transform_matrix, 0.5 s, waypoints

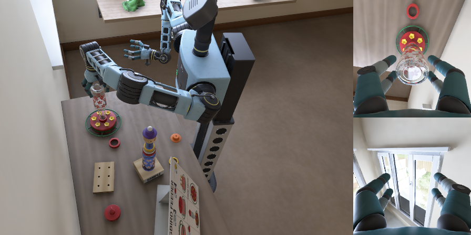R 331 -475 186, 92 -40 0, 40 92 0, 85, tips 18 -51 131, 19 51 131, -19 50 131, -19 -50 131. L 489 -67 255, 0 0 -100, 92 38 0, 60, tips 19 38 131, 19 -38 131, -19 -38 131, -19 38 131. Base. Camera 343 846 1162, -17 -61 -77, -98 15 10
right matrix: 0.002 0.403 0.915 0.331 0.001 0.915 -0.403 -0.475 -1.000 0.002 0.002 0.186; gripper: 0.085; thumb: 0.018 -0.051 0.131; index: 0.019 0.051 0.131; middle: -0.019 0.050 0.131; ring: -0.019 -0.050 0.131
left matrix: -0.384 0.923 -0.002 0.489 0.923 0.384 0.001 -0.067 0.001 -0.002 -1.000 0.255; gripper: 0.060; thumb: 0.019 0.038 0.131; index: 0.019 -0.038 0.131; middle: -0.019 -0.038 0.131; ring: -0.019 0.038 0.131
base: 0.000 0.000 0.000

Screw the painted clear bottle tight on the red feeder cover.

right matrix: 0.002 0.403 0.915 0.331 0.001 0.915 -0.403 -0.475 -1.000 0.002 0.001 0.186; middle: -0.019 0.051 0.131; ring: -0.019 -0.051 0.131
left matrix: -0.998 -0.065 -0.002 0.490 -0.065 0.998 0.001 -0.067 0.002 0.001 -1.000 0.256
